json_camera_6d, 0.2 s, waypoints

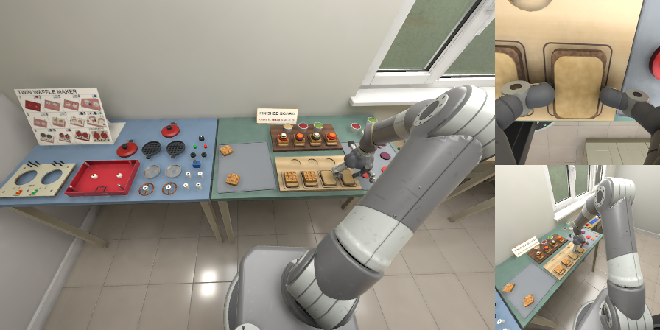R 485 56 897, 4 61 79, 100 -5 -1, 47, tips 0 -36 158, 30 107 170, 0 34 160, -30 107 170. Base. Camera 779, 0 -61 -79
{"arm": {"position": [0.485, 0.056, 0.897], "rotation": [-0.031, -0.793, 0.608, 0.999, -0.049, -0.013], "gripper": 0.047, "thumb": [0.000, -0.036, 0.158], "index": [0.030, 0.107, 0.170], "middle": [0.000, 0.034, 0.160], "ring": [-0.030, 0.107, 0.170]}, "base": [0.000, 0.000, 0.000]}

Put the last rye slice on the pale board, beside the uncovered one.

{"arm": {"position": [0.485, 0.052, 0.893], "rotation": [-0.031, -0.794, 0.608, 0.999, -0.049, -0.013], "gripper": 0.048, "thumb": [0.000, -0.038, 0.161], "index": [0.030, 0.106, 0.170], "middle": [0.000, 0.035, 0.161], "ring": [-0.030, 0.106, 0.171]}, "base": [0.000, 0.000, 0.000]}
